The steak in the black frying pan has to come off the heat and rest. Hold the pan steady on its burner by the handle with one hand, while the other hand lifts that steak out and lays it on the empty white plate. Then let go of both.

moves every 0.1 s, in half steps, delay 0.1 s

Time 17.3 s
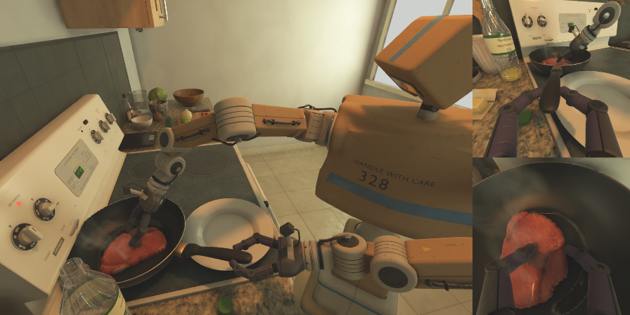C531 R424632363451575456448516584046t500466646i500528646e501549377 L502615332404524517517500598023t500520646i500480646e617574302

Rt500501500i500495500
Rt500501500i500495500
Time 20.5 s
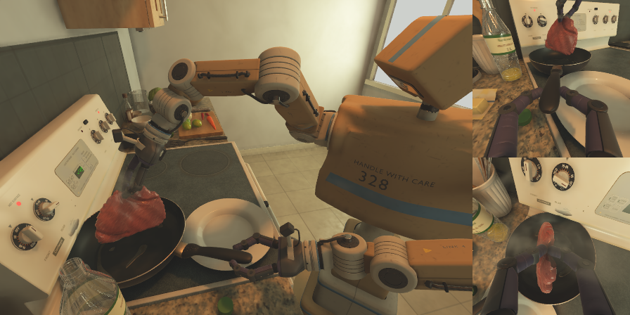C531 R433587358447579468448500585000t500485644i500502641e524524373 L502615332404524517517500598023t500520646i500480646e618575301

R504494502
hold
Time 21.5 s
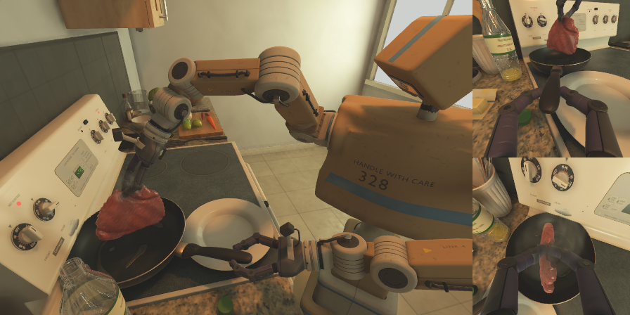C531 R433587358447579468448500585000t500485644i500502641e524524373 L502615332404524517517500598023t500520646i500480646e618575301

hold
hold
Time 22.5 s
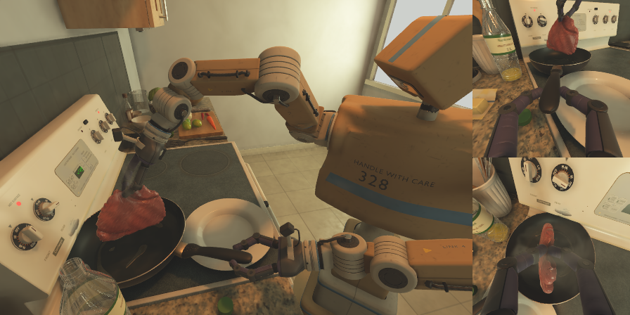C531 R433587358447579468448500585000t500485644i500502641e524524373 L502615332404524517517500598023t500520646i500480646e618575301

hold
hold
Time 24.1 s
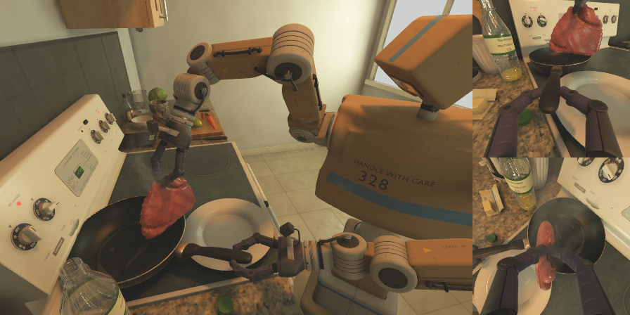C531 R462583363472586457412495547000t500485644i500502641e533512381 L502615332404524517517500598023t500520646i500480646e618575301

R588496514511452493500e519474530
R588496514513452493500e521476530
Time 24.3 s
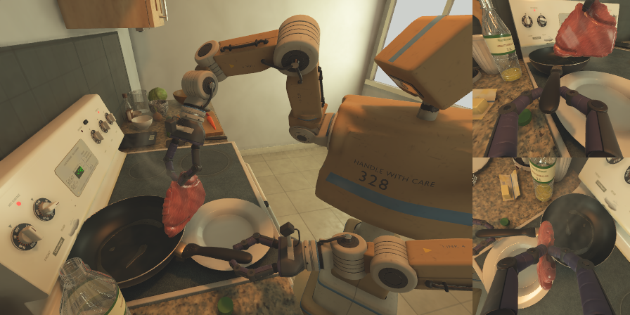C531 R469583364479587456406495535000t500485644i500502641e536509384 L502615332404524517517500598023t500520646i500480646e618575301

R588498514513452493500e521482522
R588500512513452493500e522484518
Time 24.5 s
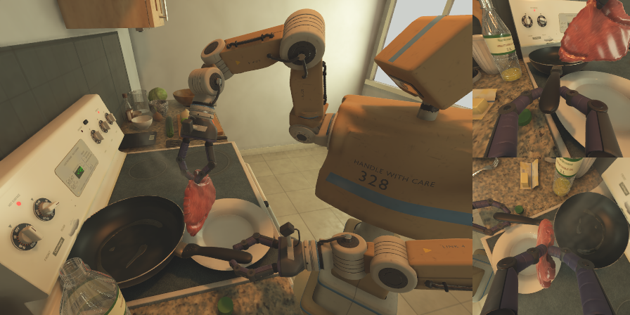C531 R478583365488590458402495518000t500485644i500501641e540507386 L502615332404524517517500598023t500520646i500480646e618575301

R588506512511452493500e524488514
R588516512511456493500e524496497
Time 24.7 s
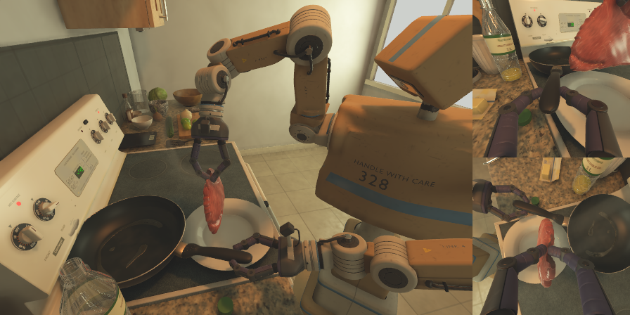C531 R487584366497592460400497500000t500485644i500501641e543505388 L502615332404524517517500598023t500520646i500480646e618575301

R576542512510466495500e515508476
R559568510506480495500
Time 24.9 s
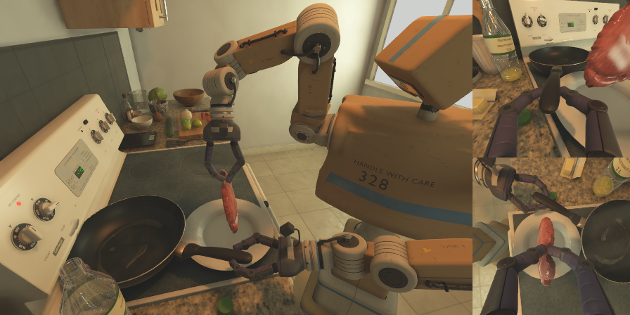C531 R497590368504593463401498485000t500485644i500501641e546506386 L502615332404524517517500598023t500520646i500480646e618575302

R541582508504490496500
R525586505
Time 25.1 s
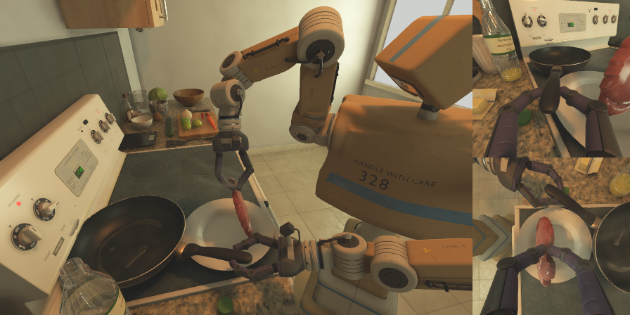C531 R500598368506593464401500483000t500485644i500501641e545509381 L502615332404524517517500598023t500520646i500480646e618575302

R502582502
R482572498
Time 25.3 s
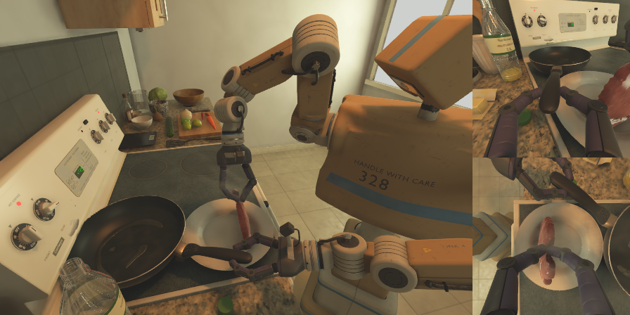C531 R501607368506593464402500482000t500485644i500501641e540513377 L502615332404524517517500598023t500520646i500480646e618575302

R463558494e434538487
R453548493e437534495
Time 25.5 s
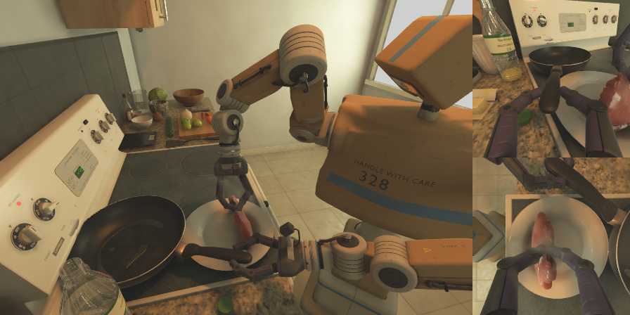C531 R495615367507593465402501482000t500485644i500502641e533517375 L502615332404524517517500598023t500520646i500480646e618575302

R451540493500500502500
R453536493
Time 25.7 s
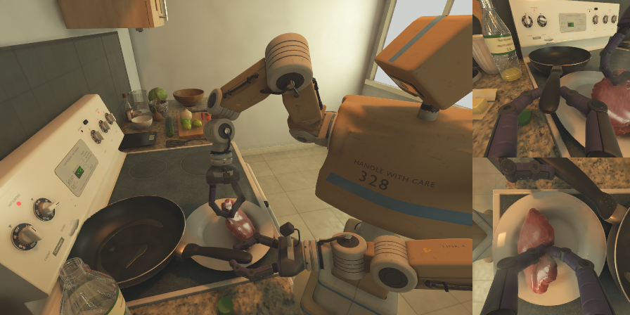C531 R491619367507593465402500482000t500485644i500502641e527520375 L502615332405524517517500598023t500520646i500480646e618575301

R461532492e457540491
R471526495
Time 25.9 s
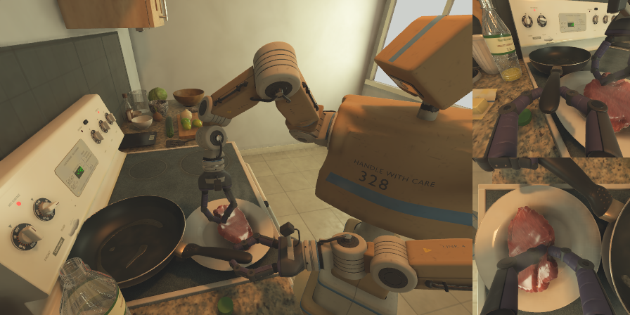C531 R486623366507593465402500482000t500485644i500502641e522524375 L502615332404524517517500598023t500520646i500480646e618575301

R479520496
R486514498
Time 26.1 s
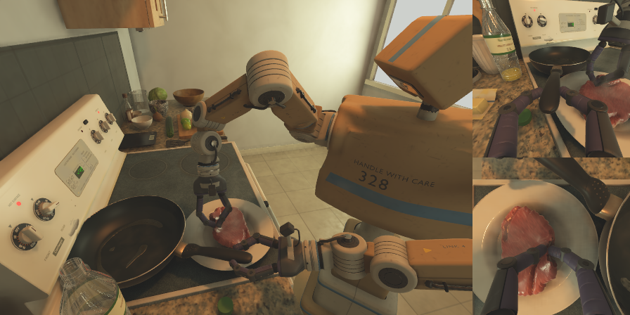C531 R483626365507593465402500482000t500485644i500502641e519527374 L502615332404524517517500598023t500520646i500480646e618575301

Ri500469477
R500498500
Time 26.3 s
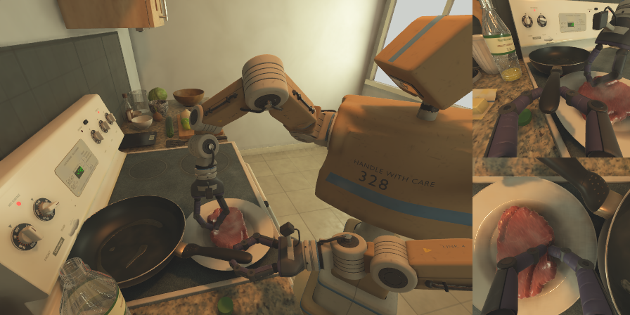C531 R482627365507593465402500482000t500485644i500502641e518528374 L502615332404524517517500598023t500520646i500480646e618575301

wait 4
R504498500
hold
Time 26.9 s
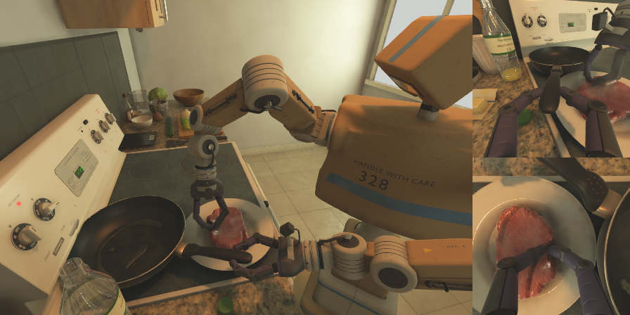C531 R482627365506593465402500482000t500485644i500502641e518528374 L502615332404524517517500598023t500520646i500480646e618575301

hold
R502496502
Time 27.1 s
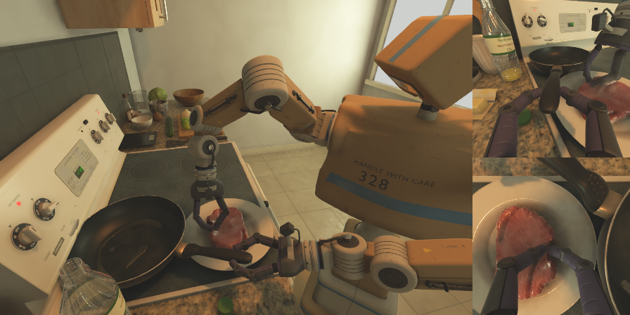C531 R482627365506593465402500482000t500485644i500502641e518528374 L502615332404524517517500598023t500520646i500480646e618575301

hold
Ri500469478
Rt500518491i500481488
Rt500500499i500506501
Rt500487502i500525505
Rt500484502i500527504
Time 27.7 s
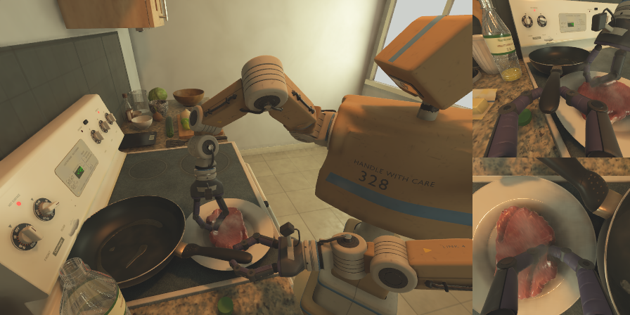C531 R482627365506593465402500482007t500484644i500507643e518528374 L502615332404524517517500598023t500520646i500480646e618575301

Rt500486502i500523503
Rt500495501i500510501
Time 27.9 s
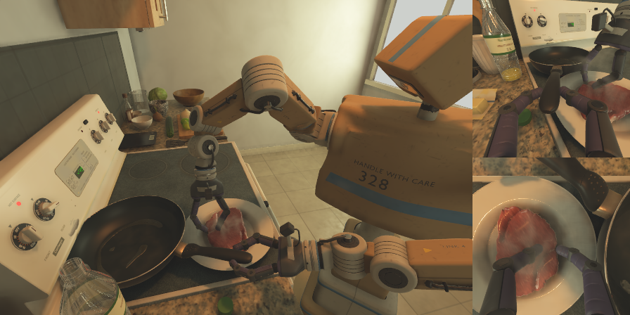C531 R482627365506593465402500482036t500472646i500525646e518528374 L502615332404524517517500598023t500520646i500480646e618575301

Ri500502500
Rt500501500
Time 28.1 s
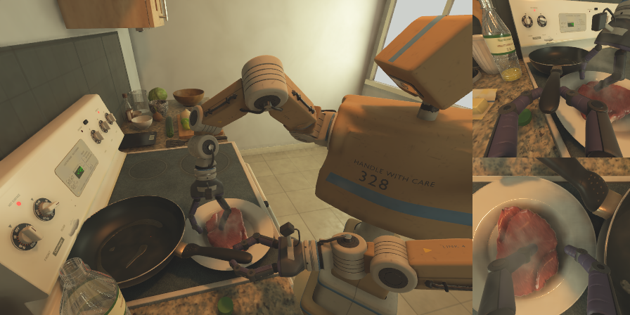C531 R482627365506593465402500482044t500470646i500530647e518528374 L502615332404524517517500598023t500520646i500480646e618575301

hold
Ri500499500
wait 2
R502484502t500494500i500505500 Lt500493498i500511497
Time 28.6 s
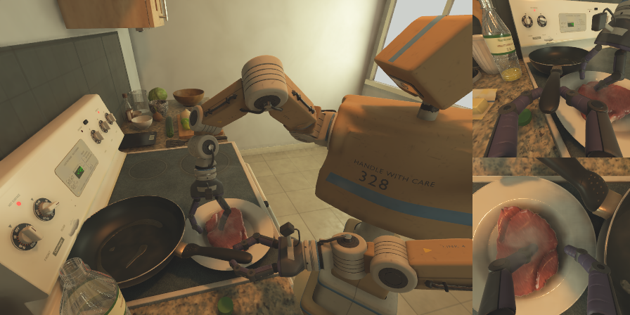C531 R482627365506593465402500482043t500470646i500529647e518528374 L502615332404524517517500598023t500520646i500480646e618575301

R500470502 Lt500501500i500501500
R496454504i500505500 Lt500502500i500498500
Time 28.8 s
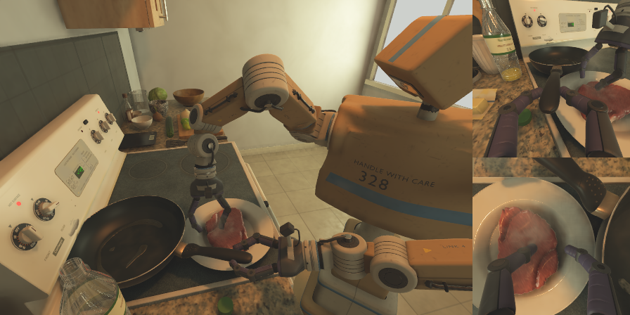C531 R482624365506593465402500482050t500466646i500532647e519526375 L502615332404524517517500598025t500521646i500480646e618575301

R496442504500502500500t500499500 L504496500t500504500i500496500
R500434496504516496500 L510490501t500510500i500489500
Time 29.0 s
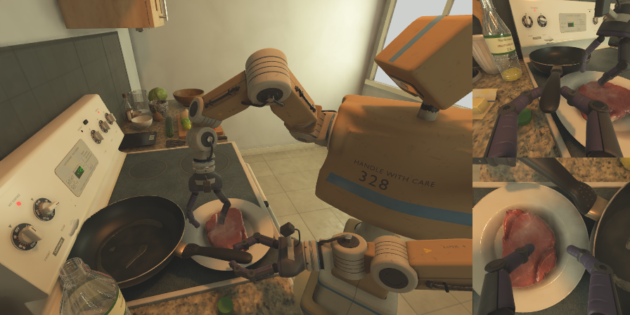C531 R481619366506593465401500483053t500464646i500534646e521523376 L502615332404524517517500598029t500523646i500478646e618575301

R506430485507532491500 L518480498t500516500i500484500
R515438470513550487500e550468499 L530470495t500512500i500487500
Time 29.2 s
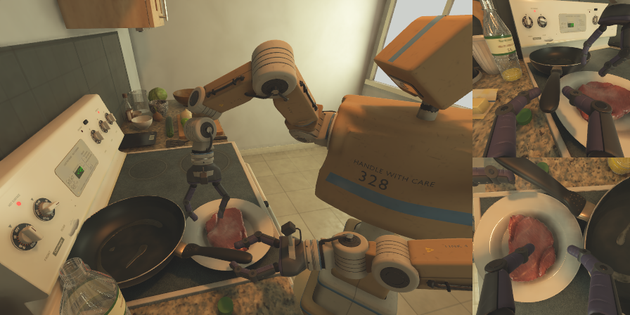C531 R481611364505594466400503494054t500465646i500535646e525519377 L503613332404524517517500599046t500532646i500470647e619574300

R521448457514566484500 L540460496
R525454453516572482500 L551452492498498500500e529442469
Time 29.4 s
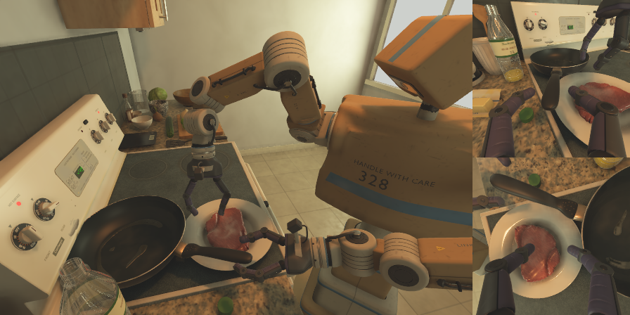C531 R483606360503596471402509518054t500465646i500535646e532516376 L507609331404524517517500599058t500538646i500463646e622570296

R525456453516572482500e523494493 L563450487500494498500e535428470
R523462457514572482500e526490501 L576454482501488494500
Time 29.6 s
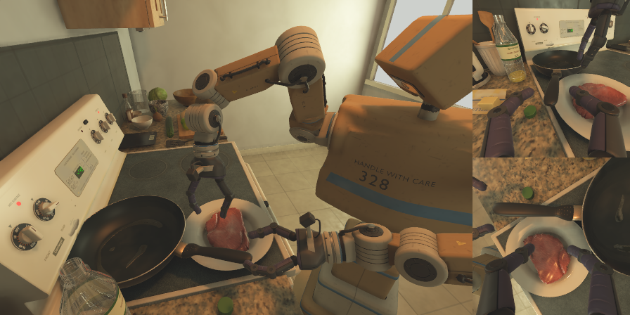C531 R486601354503597477414514550054t500465646i500535646e536515375 L515603329404525513514500599059t500538646i500463646e625562293

R521470457514574482500e515492504 L588460476501482490500
R522478459516574482500 L594462474499478488500
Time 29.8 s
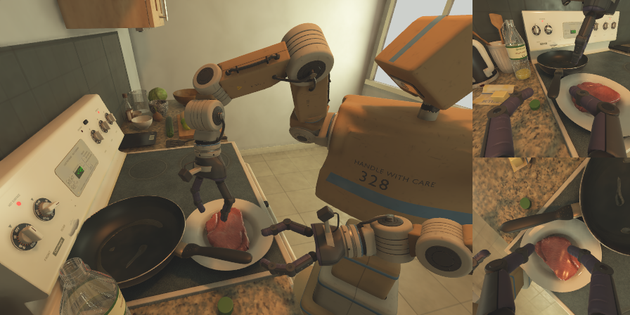C531 R487599350503598481427516567054t500465646i500535646e539514376 L523600327404528508509499600059t500538646i500462646e631555289

R518486462516572482500e485508496 L593466472501478488500
R514494464514574482500e476520486 L595466471501476488500e551444486
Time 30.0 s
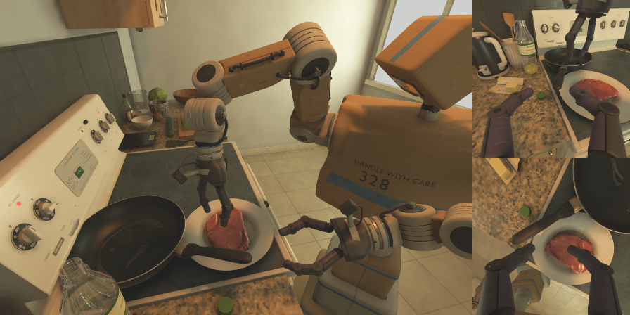C531 R489597346506599486449515585054t500465646i500535646e538514376 L533596324405532501500499600059t500538646i500462646e637549287

R514498466514572482500e469522489 L593468472501476488500
R515500468514570482500e461520496 L587468472499478488500
